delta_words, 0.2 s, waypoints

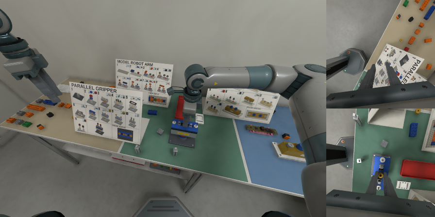R 113 469 353, 0 100 0, 22 0 97, 18. L -438 307 365, 0 100 0, -42 0 91, 37. Base. Head 0 46. Camera 614, 0 72 69, 100 0 0

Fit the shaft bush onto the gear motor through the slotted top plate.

R down 7 tipaway 0 close 18 L away 1 tipaway 0
